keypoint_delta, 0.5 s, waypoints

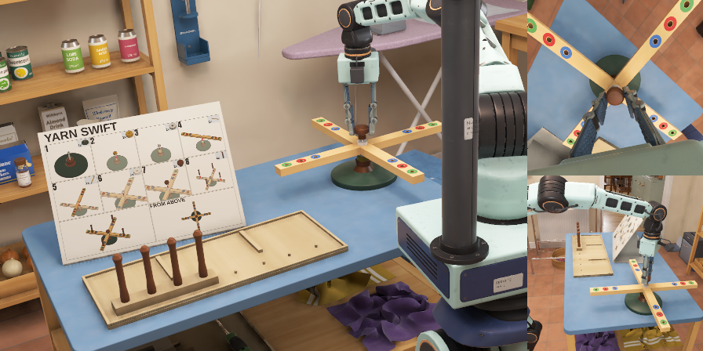R 178 717 1878, 0 100 1, 98 0 -19, 36. Camera 1677, -4 40 91, 100 9 0

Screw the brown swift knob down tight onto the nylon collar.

R500503500510500502489500497
